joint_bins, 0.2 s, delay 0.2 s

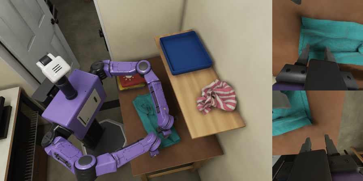R joints 115 15 53 84 -38 -78 35, 536 -57 88, 0 0 -100, 66 -75 0, 45. L joints 98 22 72 78 -51 -92 -55, 564 81 69, 0 0 -100, -69 72 0, 47. Torso joints 719. Base. Camera 636 -297 1223, -27 45 -85, 92 39 -8

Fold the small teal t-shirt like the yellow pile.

127 126 129 126 129 127 127 121 129 130 127 130 128 129 130 128 128 128 128 128
